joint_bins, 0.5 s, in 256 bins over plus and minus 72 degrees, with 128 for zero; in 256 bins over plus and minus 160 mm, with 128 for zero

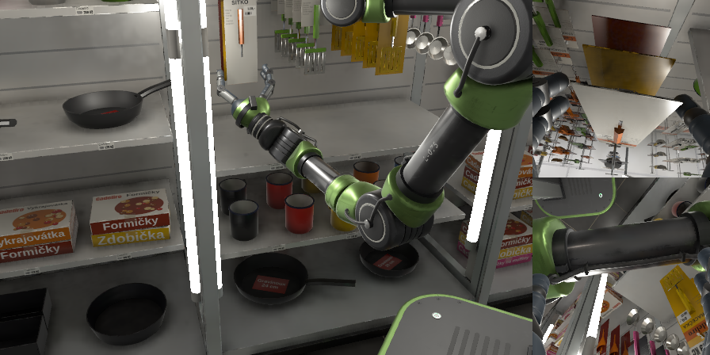R joints -1 78 129 -1 113 1, 264 -215 1059, 0 0 -100, 100 0 0, 126, tips 0 -75 146, 12 74 147, -12 74 147. L joints -32 20 76 -129 -35 53, 690 -139 785, 55 -62 56, 74 68 2, 92, tips 0 56 146, 12 -53 147, -12 -55 147. Torso joints 259. Camera 49 881 1108, 44 -78 -45, -87 -49 -1

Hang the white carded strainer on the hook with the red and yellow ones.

128 128 128 128 128 128 255 128 128 128 128 128 128 128 128 128 129 116 146 139 132 114 191 128 128 128 128 128 128 128 128 128 128
